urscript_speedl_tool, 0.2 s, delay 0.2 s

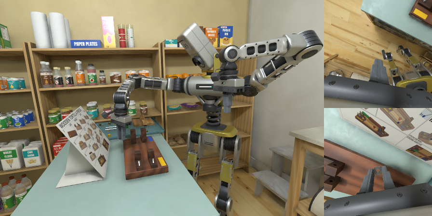R -227 317 832, -7 100 2, -79 -7 61, 22. L 251 152 648, 0 100 0, -43 0 90, 0. Base. Camera 439, -1 20 98, 100 4 0

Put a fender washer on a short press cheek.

speedl(in_tool([0.096, -0.214, 0.004, 0.08, -0.02, -0.47]), a=5) # right
rq_move(217) # right
speedl(in_tool([0.000, 0.000, 0.000, 0.00, 0.00, 0.00]), a=5) # left
rq_move(255) # left
set_base([0.000, 0.000, 0.00])
